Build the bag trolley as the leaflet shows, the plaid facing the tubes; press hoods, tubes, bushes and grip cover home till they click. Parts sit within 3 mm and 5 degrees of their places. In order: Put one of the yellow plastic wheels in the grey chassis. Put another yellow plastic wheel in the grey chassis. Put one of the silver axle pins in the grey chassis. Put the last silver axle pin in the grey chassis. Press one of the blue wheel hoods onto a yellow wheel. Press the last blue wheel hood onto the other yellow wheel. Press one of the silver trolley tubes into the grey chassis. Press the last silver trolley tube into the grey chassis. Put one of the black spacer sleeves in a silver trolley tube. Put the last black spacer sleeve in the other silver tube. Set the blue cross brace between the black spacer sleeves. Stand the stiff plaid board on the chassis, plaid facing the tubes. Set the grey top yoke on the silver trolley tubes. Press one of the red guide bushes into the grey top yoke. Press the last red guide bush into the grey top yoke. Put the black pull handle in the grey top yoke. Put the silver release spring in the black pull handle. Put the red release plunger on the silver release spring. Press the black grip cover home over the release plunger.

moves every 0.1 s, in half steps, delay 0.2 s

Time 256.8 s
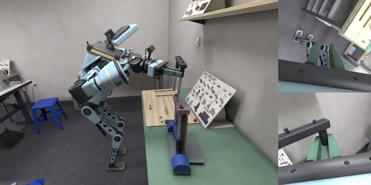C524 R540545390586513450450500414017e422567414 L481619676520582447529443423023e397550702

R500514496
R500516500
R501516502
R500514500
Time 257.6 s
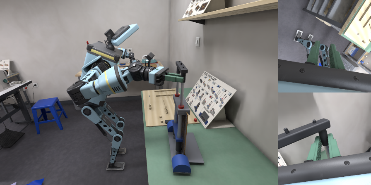C524 R540550387586507450450500413017e420568415 L481619676520582447529443423023e397550702

hold
hold
hold
hold
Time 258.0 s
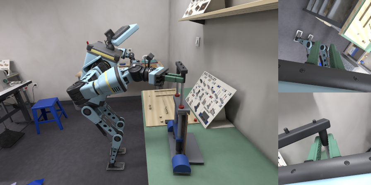C524 R540550387586506450450500413017e419568415 L481619676520582447529443423023e397550702

R502512499
R502528499
R501552497e492514503
R499568498e488520503
R499578498e488518503
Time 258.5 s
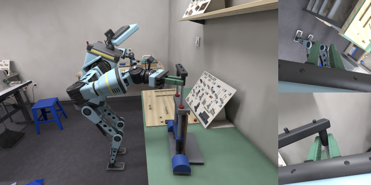C524 R540554387586506450450500413017e419568415 L481619676520582447529443423023e397550702

R501580497e492514503
R501568497e494510502
R501550497e498508501
R501536497e498508501
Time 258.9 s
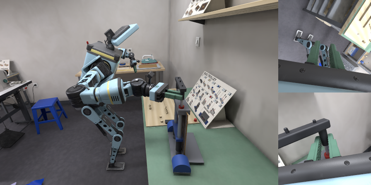C524 R540571387587506450450500413017e416572415 L481619676520582447529443423023e397549702

R501518497
R501508497
hold
R501500497
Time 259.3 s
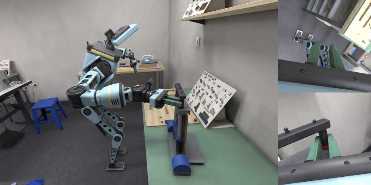C524 R540578387587506450450500413017e416574416 L481619676520582447529443423023e397549702

hold
R501500497500500500514
hold
hold
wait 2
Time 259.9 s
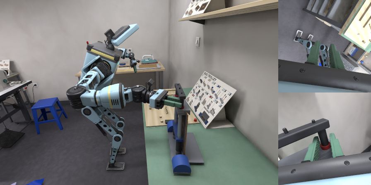C524 R540578387587506450450500413031e416574416 L481619676520582447529443423023e397550702

hold
R500500500
R498500501
R490500506
R478498514
R462498526501500502500
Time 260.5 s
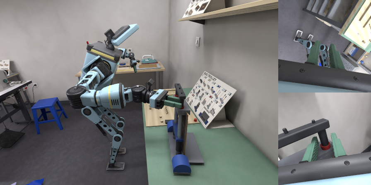C524 R540578387587506450450500413031e416574416 L481619676520582447529443423023e397550702

R456498542504498502500
R468498565509494504500e469508508
R488500586515492505500e489500502
R502504603517490508500e511496498
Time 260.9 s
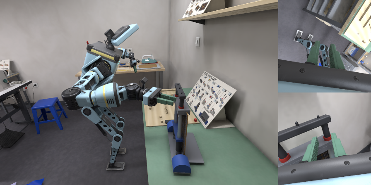C524 R532577394587508451451501413031e409576417 L481619676520582447529443423023e397550702

R511512614519490511500
R515520616519490511500
R518524614519492511500
R520530613517492513500
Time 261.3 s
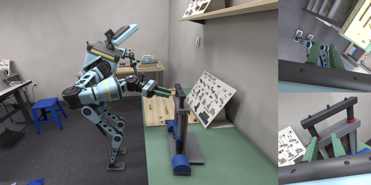C524 R533579418589520459457510410031e410575417 L481619676520582447529443423023e397550702

R521536615516492514500
R521540615514494515500
R518542614512494516500
R514546612512494516500e608456514
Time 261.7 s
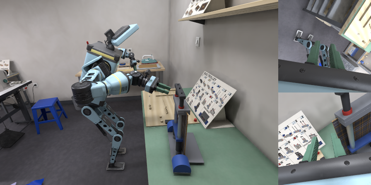C524 R537586443589533468461518410031e424567414 L481619676520582447529443423023e397550702

R512548611512496516500e614452527 Le500502500
R510548610511496517500e619454538
R507552612509496518500e621466549
R503550612511496517500e617472561
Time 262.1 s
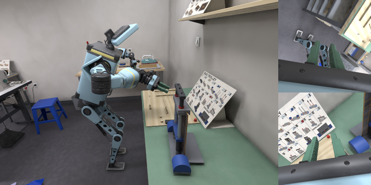C524 R540596467585546474461521410031e448558417 L481619676520582447529443423023e397549702

R497554611509498518500
R494554610507498519500
R490554611507498519500
R484554610505498518500e588508586
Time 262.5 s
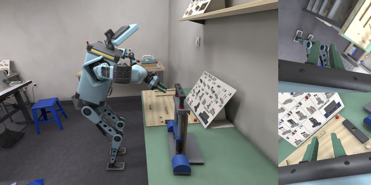C524 R540607491579558479460522411031e473552430 L481619676520582447529443423023e397550702

R481552607505496518500e577512595
R476552608503496519500e568518596
R472550605502498518500e560526602
R467550604502498518500e550530601
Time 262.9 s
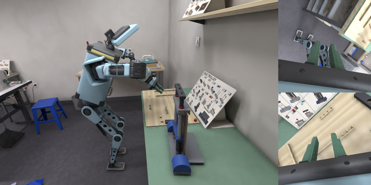C524 R537619515570569483459520411031e493554450 L481619676520582447529443423023e397550702

R462548605500498519500
R457546603498496520500
R452546599498496520500
R449540599497496518500
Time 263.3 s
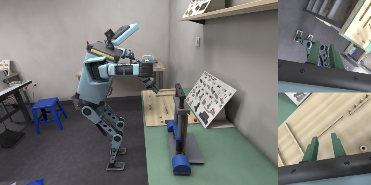C524 R529630538560579484457514411031e505560472 L481619676520582447529443423023e397550702

R446536594495496518500
R448528583495496518500
R456522566495496515500e497516573
R470514545496498509500
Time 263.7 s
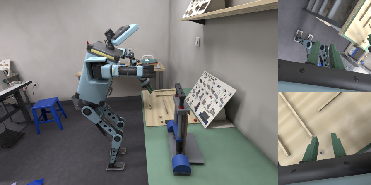C524 R518639559548586483459505409031e509568495 L481619676520582447529443423023e397550702

R481508529499498506500
R490504514
hold
hold
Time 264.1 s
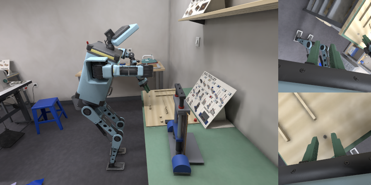C524 R512641568543588481460500408031e508571507 L481619676520582447529443423023e397550702

hold
hold
R504510500500500500496
R510522496498500501500
R514536496
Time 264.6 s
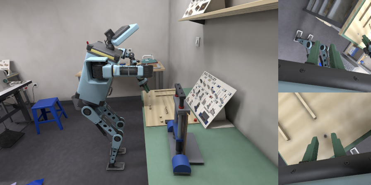C524 R512641568543588482460500408031e508572507 L481619676520582447529443423023e397550702

R514542496498500501500
R511538495
R508526497
R503514498
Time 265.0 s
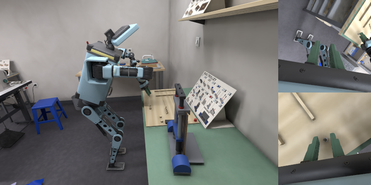C524 R515649567542589480460499408027e508575507 L481619676520582447529443423023e397550702

R500504500
hold
R500500500500500500473
R500500500
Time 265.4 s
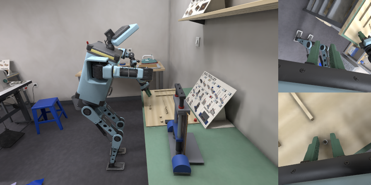C524 R515652567542589481460499408027e507577507 L481619676520582447529443423023e397550702

hold
hold
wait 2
R501486497
R502472492
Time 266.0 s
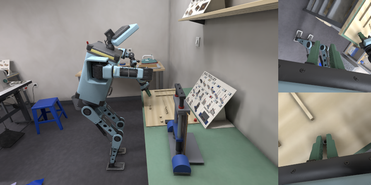C524 R515652567542589480460499408010e507577507 L481619676520582447529443423023e397550702

R505458471
R507450444
R512440419500502500500
R515432405e500444403
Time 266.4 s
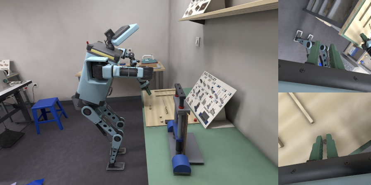C524 R516647564542589481460499408010e508574504 L481619676520582447529443423023e397550702

R515428398498504501500e490440399
R514428396
R514428396
R516428395500502500500
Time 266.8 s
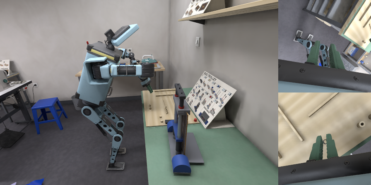C524 R519632544542589480459499409010e508562482 L481619676520582447529443423023e397550702

R516432395500504500500
R517432392
R514434392497502499500e426466398
R516434390497504499500e417470406 Le500496500
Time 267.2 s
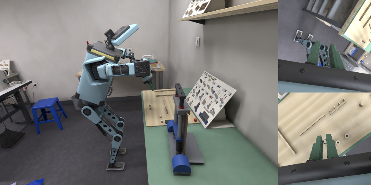C524 R522616521542589480457500410010e498553457 L481619676520582446529443423023e397550702

R517436392
R517436389500502500500
R516438388500502500500
R516440388500504500500
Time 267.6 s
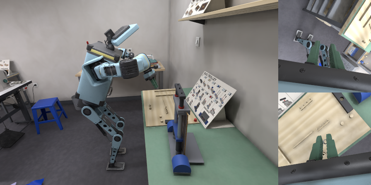C524 R525602498542588479456499410010e480547436 L481619676520582447529443423023e397549702

R515442389
R516442388500502500500
R516444388500504500500e437506472
R516446388
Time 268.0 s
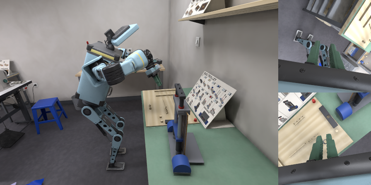C524 R528589473541589479454500411010e461549423 L481619676520582447529443423023e397549702

R516448388
R515450386497502499500
R516450383499504498500
R517452382
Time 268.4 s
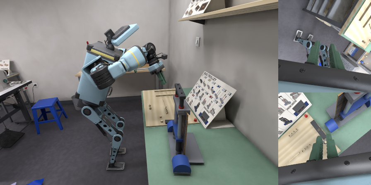C524 R532577448541589478453500412010e450551419 L481619676520582447529443423023e397549702

R517456385
R516458388497504499500
R515462400e510484505
R514470418e509480506
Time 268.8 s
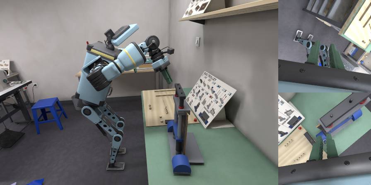C524 R535566423541589478451500413010e447552418 L481619676520582447529443423023e397549702

R511480443500502500500
R506488465
R505492485
hold
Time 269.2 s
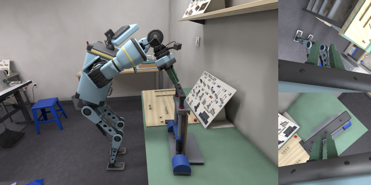C524 R537560404540589477450500414010e449548419 L481619676520582447529443423023e397549702

hold
hold
R510502496
R518504495498498501500
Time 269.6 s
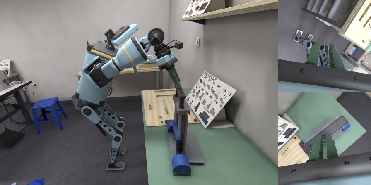C524 R538559402540589477449500414010e449548419 L481619676520582447529443423023e397549702

R521504496
R521506496
R512512497
R504520500
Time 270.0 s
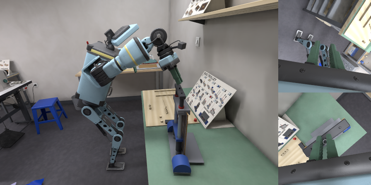C524 R541560401540589476450499413010e452547420 L481619676520582447529443423023e397549702

R499522498
R500518500
R500516500
hold
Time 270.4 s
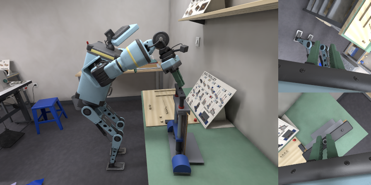C524 R543563401540588476450499413010e452548420 L481619676520582447529443423023e397549702

hold
R499508498
R499500498
R502492499
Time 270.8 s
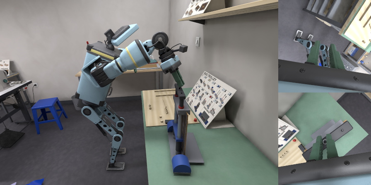C524 R543563401541588476450499413010e452548420 L481619676520582447529443423023e397549702

R500484500
R490484504
R482490505
R479492504
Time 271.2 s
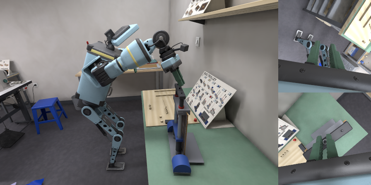C524 R543561401540589476450499413010e453547420 L481619676520582447529443423023e397549702

R481494503502502499500
R488498503
hold
R500500500
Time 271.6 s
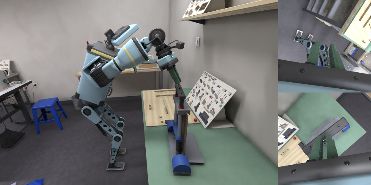C524 R539559402540588476450500414010e450548419 L481619676520582447529443423023e397549702

hold
hold
hold
R509502499
R518502495499498498500
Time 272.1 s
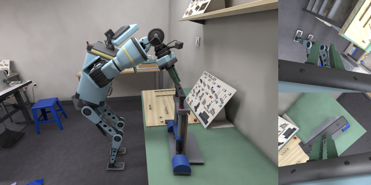C524 R538559402540588476449500414010e450548419 L481619676520582447529443423023e397549702

R523504495496498498500
R518506495
R511510498
R503514498
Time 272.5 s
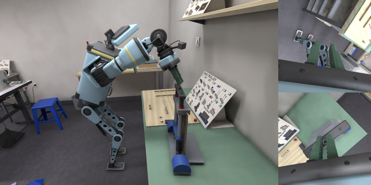C524 R542560401541588475450499413010e452548420 L481619676520582447529443423023e397549702

R500512500
R500506500
R500504500
hold
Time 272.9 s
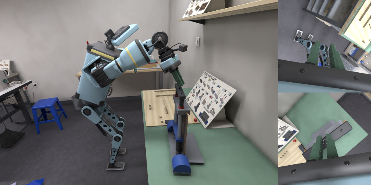C524 R543562401541588475450499413010e452548420 L481619676520582447529443423023e397549702

R501502502
hold
hold
R498500501
R497500499
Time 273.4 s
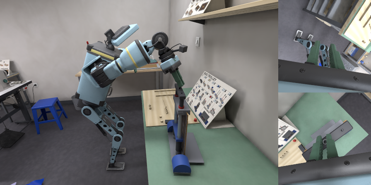C524 R543563401541588475450499413010e452549420 L481619676520582447529443423023e397549702

R498500497
R501500497
hold
R504502500
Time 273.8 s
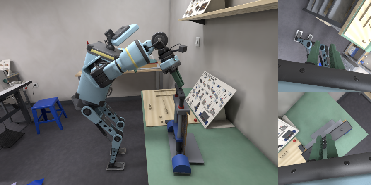C524 R542563401541588475450499413010e451549420 L481619676520582447529443423023e397549702

hold
R503502501
R501502502
R499502503
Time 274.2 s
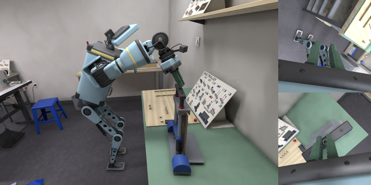C524 R543563401541588475450499413010e452549420 L481619676520582447529443423023e397549702

hold
hold
R499502498
R499504498
R499506498
